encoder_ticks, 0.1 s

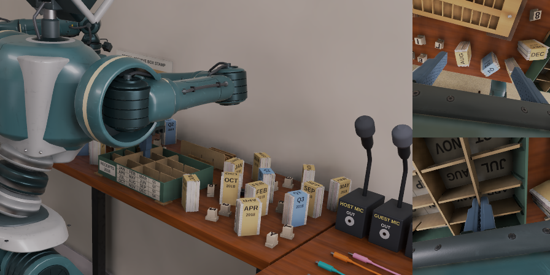R joints 90 4 -99 96 -91 81 -87, 369 66 853, 0 0 -100, 1 100 0, 2. L joints 113 74 -100 116 -79 98 -138, 379 339 983, -1 0 -100, 0 -100 0, 110. Torso joints 336. Base. Camera -620 -1021 1377, 72 63 -30, 67 -74 5
3075,2091,920,3142,1015,2969,1055,2,3329,2891,906,3365,1147,3166,477,110,336,0,0,2048

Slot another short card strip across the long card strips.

3063,2089,909,3137,1003,2959,1054,0,3329,2891,906,3365,1148,3166,476,110,335,0,0,2048
